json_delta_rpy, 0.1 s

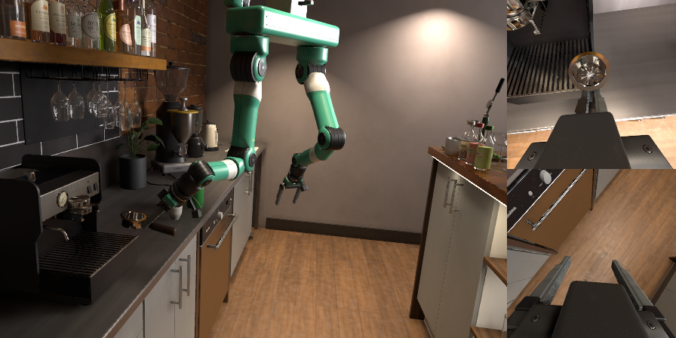R 110 -258 912, 38 -20 -90, -48 -88 0, 80. L 105 530 1013, 62 33 -71, 47 -89 0, 10. Base. Camera -867 1257 1471, 60 -77 -22, -78 -62 5

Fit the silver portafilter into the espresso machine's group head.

{"left": {"position": {"x": -11.9, "y": 17.9, "z": 8.4}, "rotation": {"roll": -0.5, "pitch": 1.5, "yaw": 0.4}, "grip": 0.00}}
